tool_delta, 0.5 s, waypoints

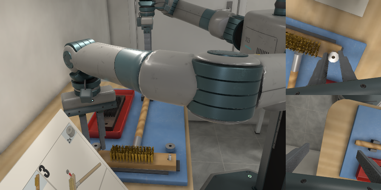R 13 337 1124, 0 100 0, -6 0 -100, 128. L -147 430 564, 0 100 -1, -94 0 -34, 27. Camera 505, -2 44 90, 100 4 0

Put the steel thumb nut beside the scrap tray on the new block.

R500500500 L500500510500499500489
